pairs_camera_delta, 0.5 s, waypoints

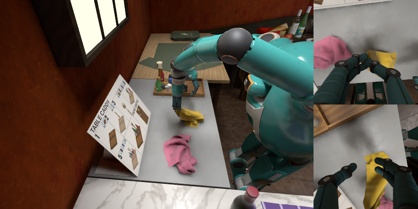R 179 -75 1040, 4 80 60, 90 23 -37, 40, tips 0 -29 145, 12 28 147, -12 28 147. L 106 14 913, 5 79 61, 25 -60 76, 0, tips 0 6 144, 12 -3 147, -12 -1 145. Base. Camera 711, -4 -79 -61

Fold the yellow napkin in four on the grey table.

R: position x=+0 y=+10 z=+0 rotation rx=+0.6 ry=+7.0 rz=+5.1 grip=-5 thumb thumb_x=+0 thumb_y=+2 thumb_z=+0 index index_x=+0 index_y=-2 index_z=+0 middle middle_x=+0 middle_y=-2 middle_z=+0 | L: position x=+7 y=+27 z=+13 thumb thumb_x=+0 thumb_y=-13 thumb_z=-6 index index_x=+0 index_y=+11 index_z=-6 middle middle_x=+0 middle_y=+9 middle_z=-4
